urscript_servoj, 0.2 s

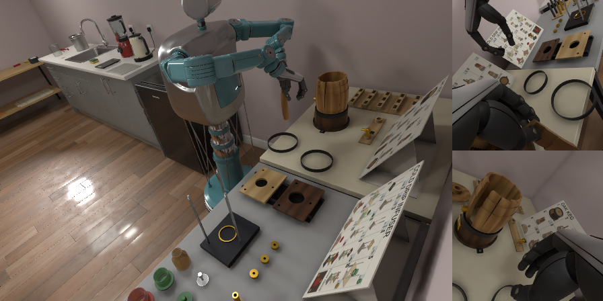R joints 111 33 -107 111 68 -53 57, 493 -56 1033, -1 -1 -100, 84 54 -1, 22, tips 15 29 124, 24 66 126, 6 65 125. L joints 75 53 -81 137 51 -66 46, 378 109 975, -2 -1 -100, -75 66 1, 3, tips 16 -38 124, 23 -55 125, 6 -56 125. Torso joints 327. Base. Camera 881 -999 1575, -53 60 -60, 83 52 -21
servoj([1.9409, 0.5699, -1.8731, 1.9456, 1.1876, -0.9288, 0.9902]) # right
rq_move(197) # right
set_thumb([0.015, 0.029, 0.124]) # right
set_index([0.024, 0.066, 0.126]) # right
set_middle([0.006, 0.065, 0.125]) # right
servoj([1.3176, 0.9260, -1.4102, 2.3989, 0.8967, -1.1578, 0.8040]) # left
rq_move(248) # left
set_thumb([0.016, -0.038, 0.124]) # left
set_index([0.023, -0.055, 0.125]) # left
set_middle([0.006, -0.056, 0.125]) # left
set_torso([0.327])
set_base([0.000, 0.000, 0.0000])

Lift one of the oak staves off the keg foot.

servoj([1.9448, 0.4169, -1.8560, 1.8238, 1.2352, -0.9228, 0.9805]) # right
rq_move(196) # right
set_thumb([0.015, 0.028, 0.124]) # right
servoj([1.3381, 1.0720, -1.4083, 2.3736, 1.0606, -1.0089, 0.5252]) # left
rq_move(255) # left
set_thumb([0.025, -0.088, 0.087]) # left
set_index([0.018, -0.028, 0.109]) # left
set_middle([0.004, -0.029, 0.107]) # left
set_torso([0.326])
set_base([0.000, 0.000, -0.0003])
